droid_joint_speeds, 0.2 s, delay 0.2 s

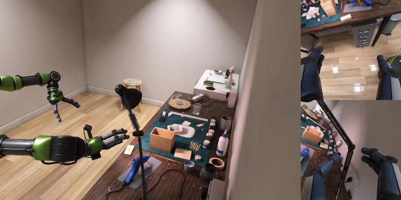R joints 25 8 84 54 -69 -28, 686 -318 1109, 98 20 -2, 14 -59 80, 50, tips 0 -34 145, 12 33 146, -12 33 146. L joints 27 8 77 39 -109 -7, 529 278 947, 55 -44 -71, -78 -57 -25, 126, tips 0 75 145, 12 -74 147, -12 -74 147. Torso joints 816. Camera 476 -1020 1601, 38 83 -41, 92 -39 6

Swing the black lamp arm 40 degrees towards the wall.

[-0.02, -0.01, 0.02, -0.01, 0.03, 0.01, 0.60, 0.000, 0.000, 0.000, 0.000, 0.000, 0.000, 0.000, 0.000, 0.000, 0.00, 0.00, 0.00, 0.00, 0.00, 0.00, 0.00, 0.000, 0.000, 0.000, 0.000, 0.000, 0.000, 0.000, 0.000, 0.000, 0.000]
